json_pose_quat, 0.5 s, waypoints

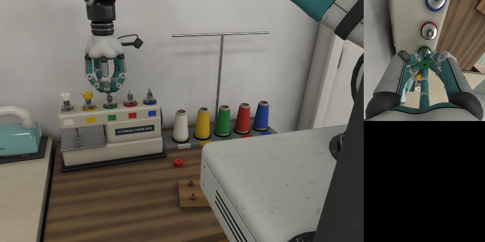R 678 317 238, 0 0 -100, -74 68 0, 21, tips 0 -19 146, 18 -6 146, 11 15 146, -10 15 146, -17 -5 146. Base. Camera -156 340 524, 86 -26 -44, -28 -96 2
{"arm": {"position": [0.678, 0.317, 0.238], "rotation": [0.000, -0.403, 0.915, 0.000], "gripper": 0.021, "thumb": [0.000, -0.019, 0.146], "index": [0.018, -0.006, 0.146], "middle": [0.011, 0.015, 0.146], "ring": [-0.010, 0.015, 0.146], "little": [-0.017, -0.005, 0.146]}, "base": [0.000, 0.000, 0.000]}

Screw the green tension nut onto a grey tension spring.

{"arm": {"position": [0.677, 0.317, 0.229], "rotation": [-0.001, -0.358, 0.934, 0.000], "gripper": 0.006, "thumb": [0.000, -0.011, 0.142], "index": [0.006, -0.002, 0.140], "middle": [0.004, 0.005, 0.140], "ring": [-0.004, 0.005, 0.140], "little": [-0.008, -0.001, 0.141]}}
